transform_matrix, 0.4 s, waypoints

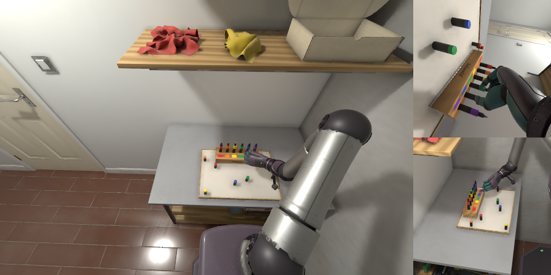R 551 -71 112, 86 1 -52, -1 100 0, 10, tips 15 29 125, 15 65 126, 7 43 73, -10 40 66, -21 39 59. Base. Camera 20 155 869, 65 2 -76, 3 -100 0
matrix: -0.516 -0.007 0.856 0.551 -0.003 1.000 0.006 -0.071 -0.856 0.001 -0.516 0.112; gripper: 0.010; thumb: 0.015 0.029 0.125; index: 0.015 0.065 0.126; middle: 0.007 0.043 0.073; ring: -0.010 0.040 0.066; little: -0.021 0.039 0.059
base: 0.000 0.000 0.000

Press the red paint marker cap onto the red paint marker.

matrix: -0.517 -0.009 0.856 0.547 -0.003 1.000 0.008 -0.071 -0.856 0.002 -0.517 0.113; gripper: 0.011; thumb: 0.015 0.028 0.125; index: 0.015 0.067 0.126; middle: 0.006 0.044 0.075; ring: -0.010 0.041 0.065
